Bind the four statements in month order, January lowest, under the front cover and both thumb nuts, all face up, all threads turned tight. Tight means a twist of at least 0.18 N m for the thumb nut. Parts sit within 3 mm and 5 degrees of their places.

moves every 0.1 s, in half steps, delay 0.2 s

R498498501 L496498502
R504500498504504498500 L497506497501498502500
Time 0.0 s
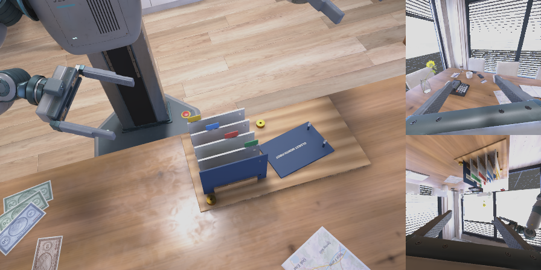C553 R437644378596516477526483595128e296667383 L567612403554523419419489442128e559659505

R511502491508508499500 L496522491501496506500
R518506481516516497500 L492550477503494512500
R525508472523522497500 L487580462504490520500
R529510467528528494500 L483604451507486525500
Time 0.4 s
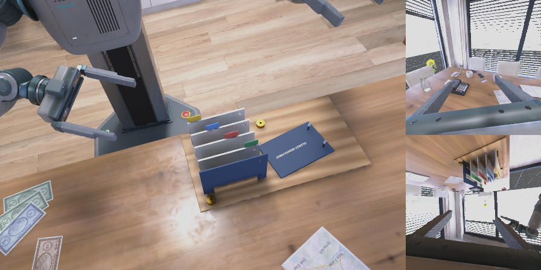C553 R439644377595517475528480594128e297668383 L566614402555525420420487441128e559659505

R531512466532532492500 L478614446507484530500e512460492
R526512471532532494500 L474614446508484532500
R520510476531530495500 L471604449507484530500
R515508480528528494500 L467592456507486530500
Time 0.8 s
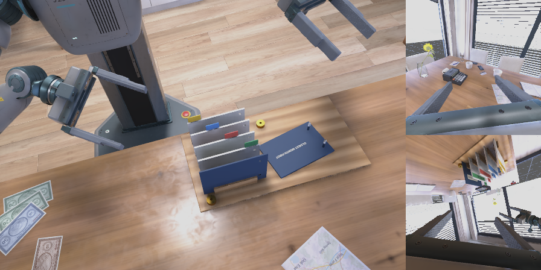C553 R444646372591519463541465584128e309675382 L564631394557536426428478434128e560657504

R509506485524524494500 L471574465507488525500e518406477
R506504489518518496500 L476558476505490522500e510450467
R503504492514514498500 L478546481504492518500e501506458
R502502495513514499500 L477540482503492516500e495548445
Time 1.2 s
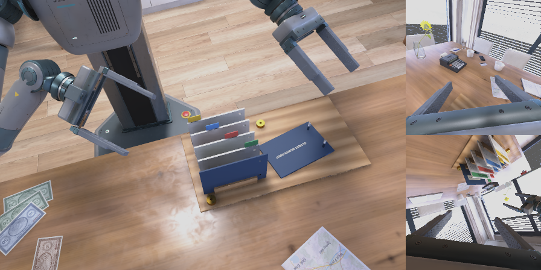C553 R447648368585523453552451570128e322681382 L559646386556547432438470428128e564642501

R503502497512514497500 L474538481503492516500
R502506495518518496500 L463550475505490522500e482578416
R500508491524524496500 L447564464507486530500e473590394
R498510490531530495500 L429570459509482535500e468578379
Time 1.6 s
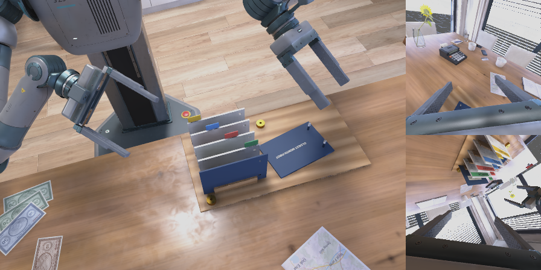C553 R447649367582526448557445561128e328683381 L556654383555554436445465424128e563645493

R497512493534532493500 L418568458509480540500e469550380
R492512497536534493500 L409558464509478540500e468526385
R489512500534534493500 L403546469510478542500e473508394
R485510505534534493500 L396534474510478542500e472498398
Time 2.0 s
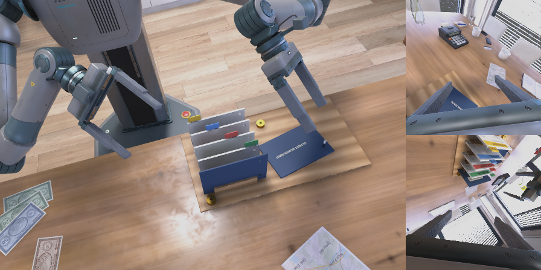C553 R448651365573533441563434541128e338685382 L545666376548568445461460417128e559658475

R483510505534534493500 L390524479510480542500e470488402
R479510507534534493500 L384514481510480542500e472476407
R476510511535534495500 L377504485510480542500e474462413
R473510514535534495500e540466487 L373492491509480540500e476450417
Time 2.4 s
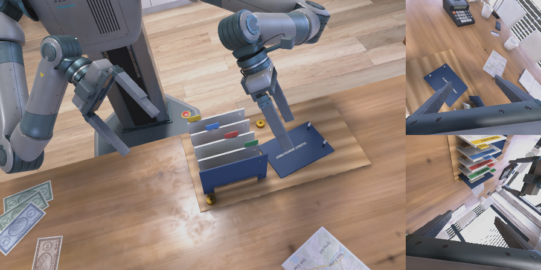C553 R445653365563543435565425513128e351686384 L528672371537581454482458411128e554658458

R472508517534534493500e487404442 L370482494509480540500e476442421
R469508518534534493500e447352414 L370472499508480538500e479434428
R462510519535534495500e436332415 L371466500510482537500e480426435
R459510521537534495500e447344434 L388466504508484532500e483428451
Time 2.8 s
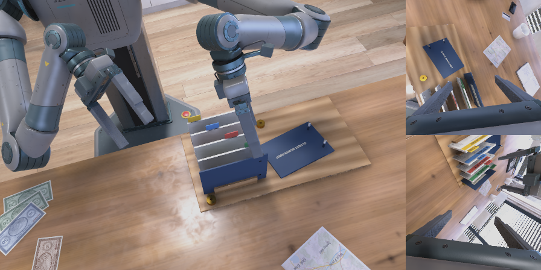C553 R441655368550556434562423482128e355674378 L504671369520591463505462408128e549648440

R460510522537534495500e460366454 L413472506507488525500e489438465
R460510524537534495500e471392469 L443480506503492516500e494458481
R463508525537534495500e480412480
R461508526537534495500e481428487
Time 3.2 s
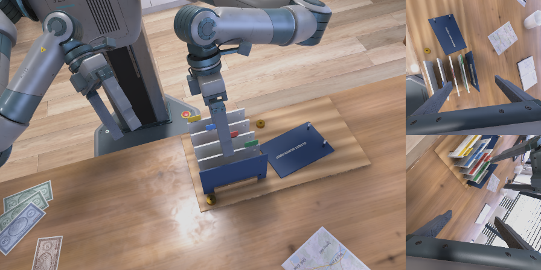C553 R435657371540567437553427456128e348650368 L489666370509594468518467407128e547637433

R464508527537532495500e478434490
R462508528536532493500e470436491
R462508528536534493500e466432493
R462508528536534493500e460436494
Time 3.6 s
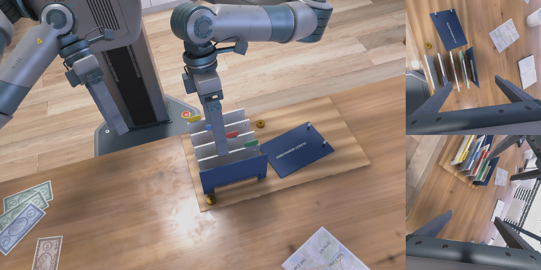C553 R429659375531578446539438432128e345638366 L487666370508595468519467407128e547636433

R465506529537534495500e461434496
R465508529537534495500e453434499 Le500502500
R465506529537534495500e448434501
R465508529534532493500e445438505
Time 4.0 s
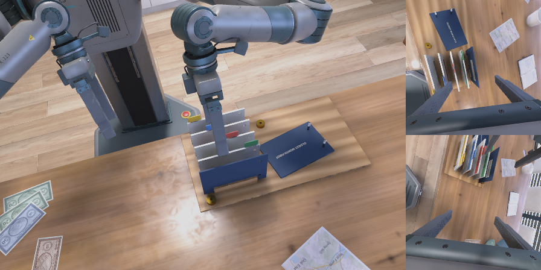C553 R424660379525586456524450417128e341630365 L487666370508595468519467407128e546637433

R465506531534532493500e448452506
R470504526531528495500e450462505
R477502521524522496500e460476504
R484502514516514497500e474482505
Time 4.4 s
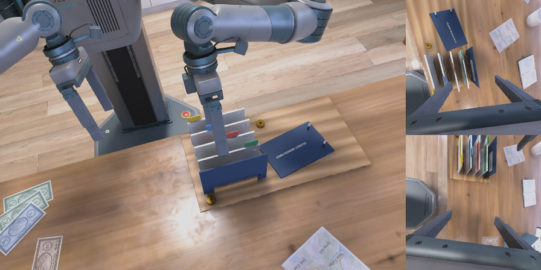C553 R419662384521593470505468405128e332619366 L487666370508595468519467407128e547637433

Re484490503
hold
hold
hold
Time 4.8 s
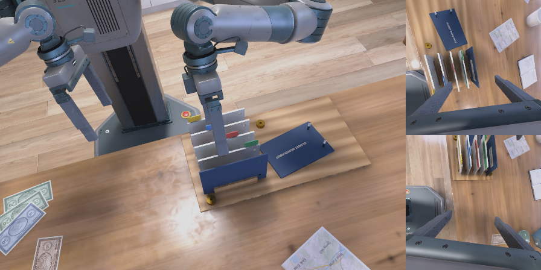C553 R416662386521595477497477403128e327615367 L487666370508595468519467407128e547637433

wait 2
R497496503 L495496502
R495496504
hold
L497496503
hold
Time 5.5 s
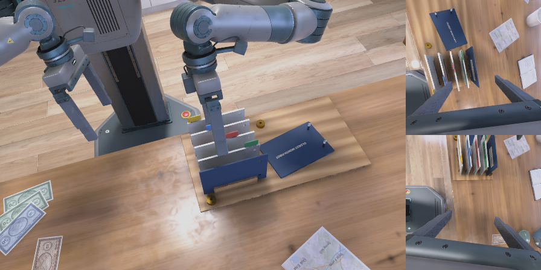C553 R416662386521595477497477403128e327614367 L487665370508595468519467407128e546636433

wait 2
B499505506
B497516520
B495531538
B493543552
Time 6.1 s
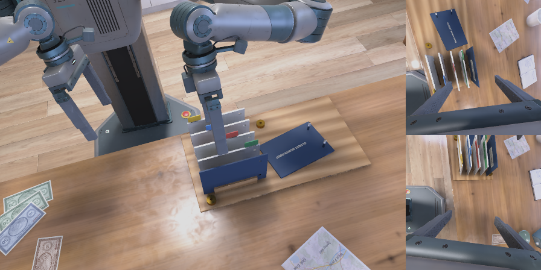C553 R417662386521595477498477403128e328614367 L488665370508595468519467407128e547636434

B491549559
B491547558
B493539548
B495525532
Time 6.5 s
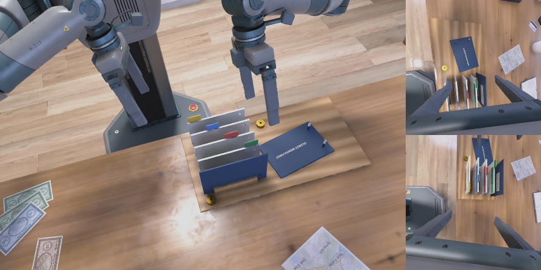C553 R454662398524595481513477404128e374614365 L527666394513595470534468412128e577636471

B498510514
hold
hold
hold
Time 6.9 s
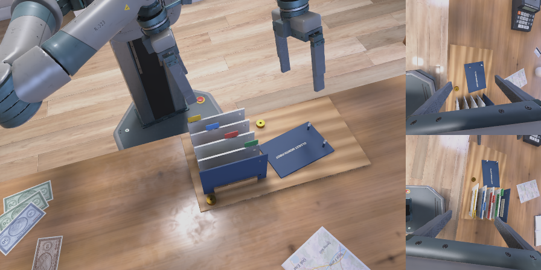C553 R471662407525595482521477405128e387614366 L543665409515594471541467415128e585636483

hold
hold
hold
hold
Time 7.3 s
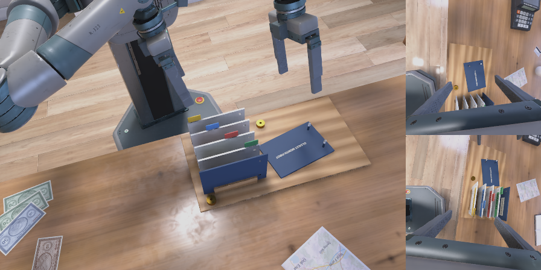C553 R469662406526595482521477405128e388614366 L542665408515595471541467415128e584636483

R497500497500500500460 L497500499
R501502488504500498460 L503512492505500502500e498492496
R508508474507500497460 L509530481511500506500e500488496
R518518446515498495460 L515556460520500511500e493480479
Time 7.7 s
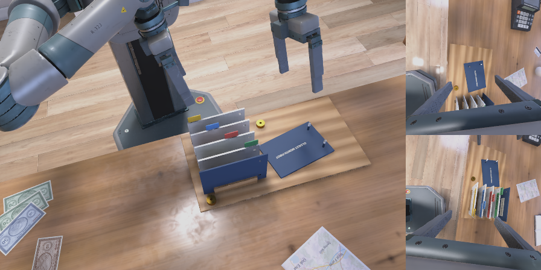C553 R469662406526595482521477405126e388614366 L542665408515595471541467415128e584636483

R527528422521496493460 L521578445528500514500e485498461
R532534405525496491468 L524594437531500517500e476518445
R533542402526498490500 L525604438531500517500e471534439
R529550408525498491500 L521610449526500515500
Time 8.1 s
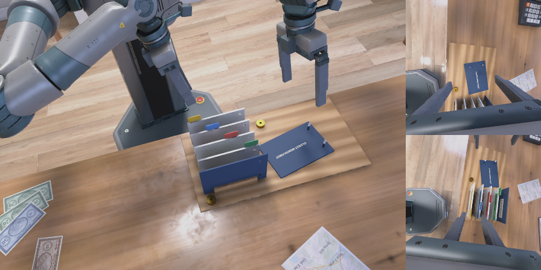C553 R472664399527596490522483404046e382620365 L545673402510598481542478412128e584634481

R526558421522498490500 L518606461520500511500
R517556444515498493500 L510592478511500506500
R509550470 L504572489
R504532489 L499542498
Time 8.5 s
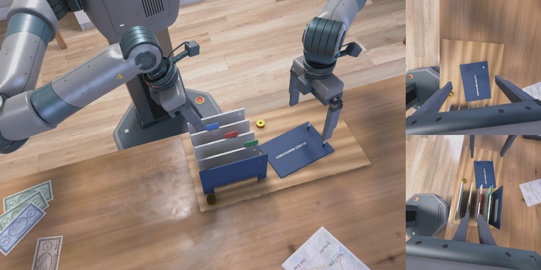C553 R478674382532594506523499403024e375634365 L549693392501600499543499410128e578642471

hold
L498504501
hold
hold
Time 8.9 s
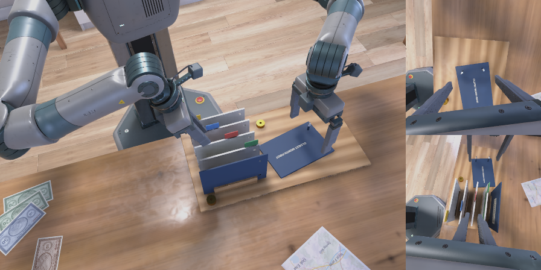C553 R479679379533594508523500403024e375637365 L549701391500600500543500410128e578645471

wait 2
L499498503
R499496503
hold
L499498503
R499498503
R499498503
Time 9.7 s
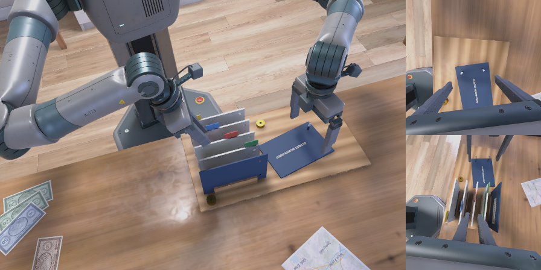C553 R479679379533594508523500403024e375637365 L549701391500600500543500410128e578645471

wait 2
R498512501
R498528501
R496554502
R496570502
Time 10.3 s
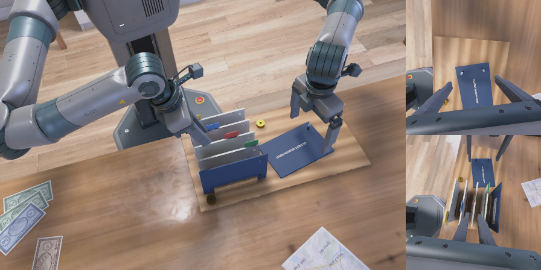C553 R479680379533594508523500403024e375637365 L549701391500600500543500410128e578645471

R496568502
R498554501
R498532501499502498500
R498516501
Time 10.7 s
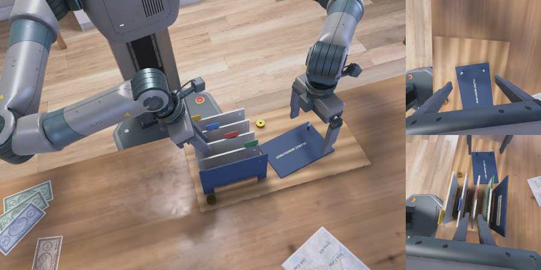C553 R479692379533594508523500403024e374645366 L549701391500600500543500410128e578645471

hold
hold
hold
R498498501500500500476
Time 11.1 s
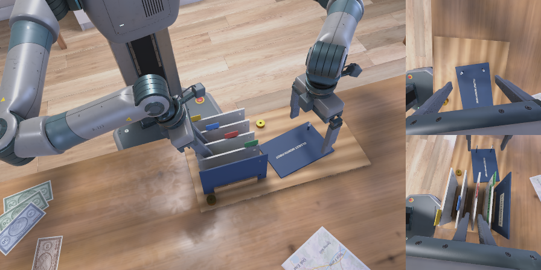C553 R479694379534594507522500403024e373646366 L549701391500600500543500410128e578645471

hold
hold
hold
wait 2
R499482503 L496482502496504500500
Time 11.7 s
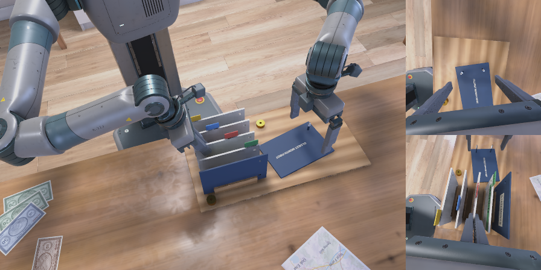C553 R479694379534594508522500403004e373646366 L549701391500600500543500410128e578645471

R499462503 L492464501490510498500
R499426503 L487434501481518496500
R499398503 L480412500472526495500
R499376503502500499500e514426492 L476394500467530495500
R503372503506502499500 L474388501464532494500
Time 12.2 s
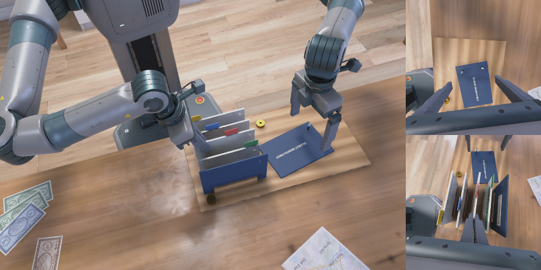C553 R479687379534594507522500403004e374641365 L548695391501600493537493407128e580642474

R516386506518506501500 L474386501464532494500
R530410509531510501500 L471386500464534494500
R540438511540512502500 L472386501464534494500
R544460511542514501500 L471384500463534495500e514464537
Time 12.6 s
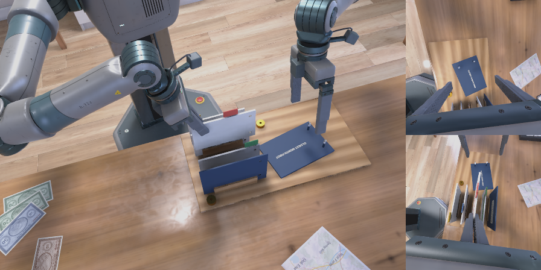C553 R480669379534594510521503402004e377631364 L545679391502597475522475406128e583637479

R544474511542514501500 L472384501463532497500
R545478513544516500500 L470388502465530496500
R544478511545516502500 L475410502472524497500
R544478511545516502500 L481436502481518496500
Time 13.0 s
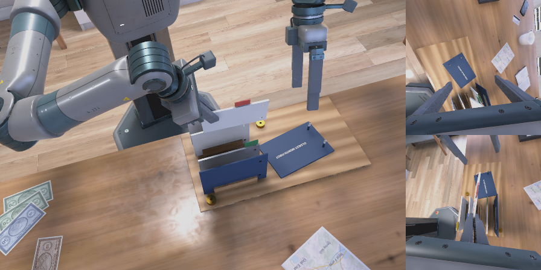C553 R488661381534588532513530405004e387631365 L540657391497588453500453412128e586630488

R544476511545514502500 L489462500488512499500
R546476510544514500500 L494478501
R546476510544514500500
R545474508542516501500 L496494502
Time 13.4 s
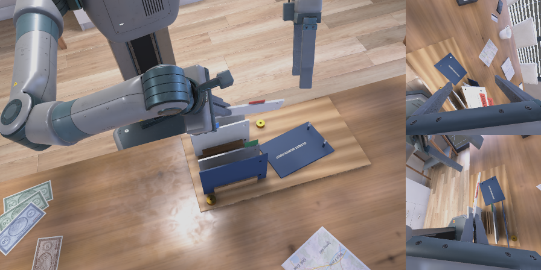C553 R496657383536578551504554416004e395634367 L538647391494582444491443418128e587629490

R545476508543516503500
R543476507540514502500
R534480507533512501500
R522486505522508501500
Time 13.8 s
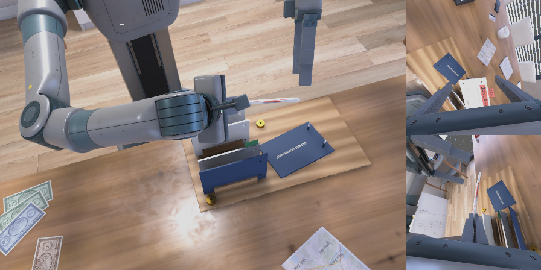C553 R503654384540566564498571429004e400637368 L537646391493582443490443418128e587629491

R511490504513506501500
R505492502508502499500
R501494502504502498500
hold
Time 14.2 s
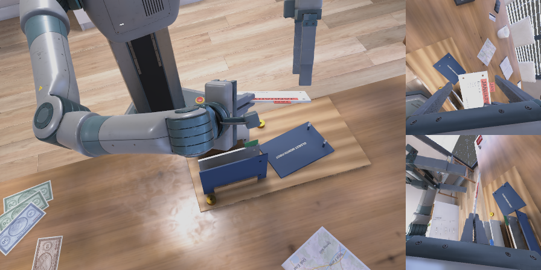C553 R508652385543555571493581442004e405640370 L538646391493582443490443418128e587629491

hold
hold
hold
L496506495
